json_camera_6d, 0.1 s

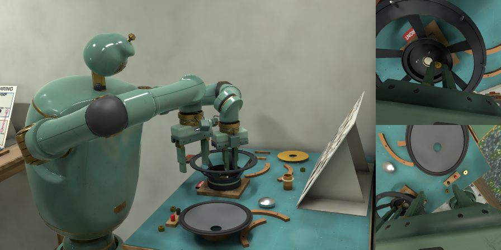R 18 110 1283, 7 96 27, -79 22 -57, 68. L 141 135 1506, 6 96 27, 94 -15 30, 18. Base. Camera 616, -7 -96 -27
{"right": {"position": [0.018, 0.110, 1.283], "rotation": [0.603, 0.174, -0.779, -0.795, 0.216, -0.567], "gripper": 0.068}, "left": {"position": [0.141, 0.135, 1.506], "rotation": [-0.331, -0.236, 0.914, 0.942, -0.147, 0.303], "gripper": 0.018}, "base": [0.000, 0.000, 0.000]}

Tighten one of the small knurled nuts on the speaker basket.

{"right": {"position": [0.018, 0.110, 1.283], "rotation": [0.603, 0.174, -0.779, -0.795, 0.216, -0.567], "gripper": 0.068}, "left": {"position": [0.140, 0.135, 1.506], "rotation": [-0.757, -0.130, 0.640, 0.650, -0.243, 0.720], "gripper": 0.018}, "base": [0.000, 0.000, 0.000]}
